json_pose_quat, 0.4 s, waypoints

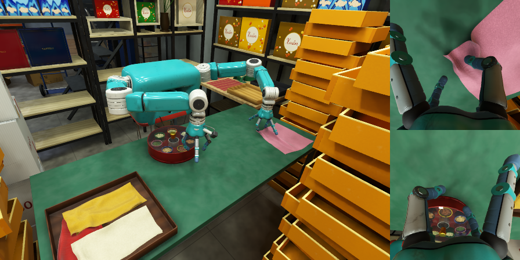R 542 -130 130, 0 0 -100, -57 -82 0, 50, tips 0 -32 123, 94 0 110, 0 32 123, -92 0 112. L 495 388 40, -1 1 -100, 0 100 1, 50, tips 0 32 123, 96 0 108, 0 -31 123, -96 0 109. Base. Camera 1097 -560 648, -68 52 -52, 59 81 4
{"right": {"position": [0.542, -0.130, 0.130], "rotation": [0.002, 0.955, -0.296, 0.003], "gripper": 0.050, "thumb": [0.000, -0.032, 0.123], "index": [0.094, 0.000, 0.110], "middle": [0.000, 0.032, 0.123], "ring": [-0.092, 0.000, 0.112]}, "left": {"position": [0.495, 0.388, 0.040], "rotation": [0.003, -0.002, -1.000, -0.005], "gripper": 0.050, "thumb": [0.000, 0.032, 0.123], "index": [0.096, 0.000, 0.108], "middle": [0.000, -0.031, 0.123], "ring": [-0.096, 0.000, 0.109]}, "base": [0.000, 0.000, 0.000]}

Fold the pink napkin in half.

{"right": {"index": [0.097, 0.000, 0.108], "ring": [-0.096, 0.000, 0.109]}, "left": {"position": [0.495, 0.389, 0.037], "gripper": 0.035, "thumb": [0.000, 0.024, 0.121], "index": [0.094, 0.000, 0.110], "middle": [0.000, -0.019, 0.119], "ring": [-0.095, 0.000, 0.110]}}
